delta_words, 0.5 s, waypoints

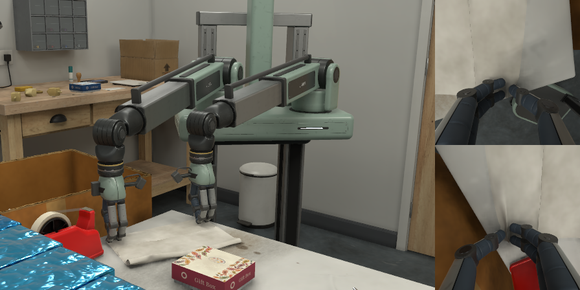R -240 492 1145, 0 100 0, 50 0 -86, 6, tips 0 -12 145, 12 12 147, -12 11 147. L -35 491 1269, 0 100 0, -51 0 86, 5, tips 0 11 146, 12 -12 146, -12 -11 147. Camera 1259, 0 23 97, 100 -2 0

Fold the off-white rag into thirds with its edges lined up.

R down 3 tipaway 0 close 6t500508500i500491500m500491500 L down 4 tipaway 0 close 5t500491500i500508500m500509500
